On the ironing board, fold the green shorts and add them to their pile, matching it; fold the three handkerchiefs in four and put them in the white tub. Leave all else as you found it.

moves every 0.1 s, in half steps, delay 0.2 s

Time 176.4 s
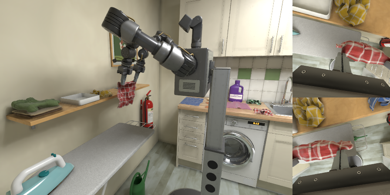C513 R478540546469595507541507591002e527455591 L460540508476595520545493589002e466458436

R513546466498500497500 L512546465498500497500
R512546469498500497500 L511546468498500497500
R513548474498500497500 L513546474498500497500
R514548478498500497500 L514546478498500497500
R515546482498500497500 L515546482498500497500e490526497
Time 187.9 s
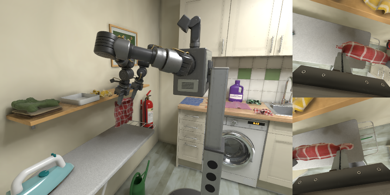C513 R474569540463593509541507591002e515478586 L455569501469592523546493589002e458480432

hold
hold
hold
hold
hold
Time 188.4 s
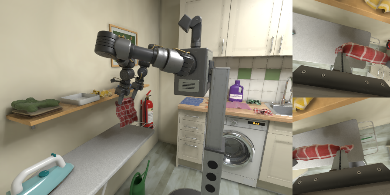C513 R473569540464593509541507591002e515478585 L455569501470593523546493589002e458480432

hold
hold
hold
hold
hold
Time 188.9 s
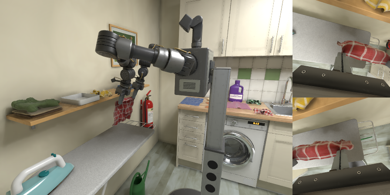C513 R474569540463593509541507591002e516478585 L455569500469592523546493589002e458480432

hold
hold
hold
hold
hold
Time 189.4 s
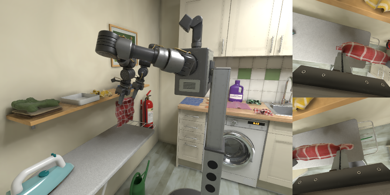C513 R474569540463592510541507591002e516478585 L456569500469592523546493589002e458480432

hold
hold
hold
hold
hold
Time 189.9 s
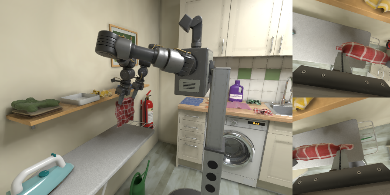C513 R474569540463592509541507591002e516478585 L455569500469592523546493589002e458480432

hold
hold
hold
hold
hold
